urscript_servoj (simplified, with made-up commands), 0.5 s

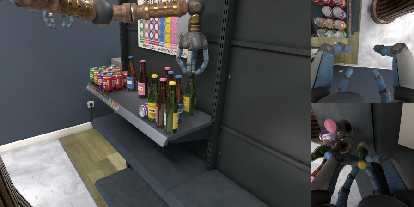R joints -32 77 80 74 -75 -96 15, 820 -274 230, 0 0 -100, 58 -82 0, 37, tips 0 -29 179, 28 0 179, 0 28 179, -29 0 179. L joints 100 106 -83 127 107 -86 78, 439 521 403, 0 0 -100, -63 -78 0, 100, tips 0 60 179, 59 0 179, 0 -60 179, -59 0 179. Torso joints 601. Base. Camera 55 -1051 502, 54 75 -38, 82 -58 1
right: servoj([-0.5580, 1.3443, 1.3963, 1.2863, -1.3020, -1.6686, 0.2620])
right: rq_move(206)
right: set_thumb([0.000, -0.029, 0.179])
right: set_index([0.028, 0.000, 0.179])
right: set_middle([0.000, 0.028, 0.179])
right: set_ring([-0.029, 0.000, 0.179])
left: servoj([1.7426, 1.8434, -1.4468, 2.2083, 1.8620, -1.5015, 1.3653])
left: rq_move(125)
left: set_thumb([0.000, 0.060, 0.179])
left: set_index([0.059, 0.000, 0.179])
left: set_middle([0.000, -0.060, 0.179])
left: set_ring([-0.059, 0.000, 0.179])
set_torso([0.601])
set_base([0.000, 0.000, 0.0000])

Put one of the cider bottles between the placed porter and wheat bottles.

right: servoj([-0.5584, 1.3333, 1.4011, 1.2852, -1.2909, -1.6579, 0.2635])
right: rq_move(245)
right: set_thumb([0.000, -0.018, 0.179])
right: set_index([0.017, 0.000, 0.179])
right: set_middle([0.000, 0.018, 0.179])
right: set_ring([-0.019, 0.000, 0.179])
left: set_thumb([0.000, 0.059, 0.179])
left: set_middle([0.000, -0.059, 0.179])
set_base([0.000, 0.000, -0.0002])
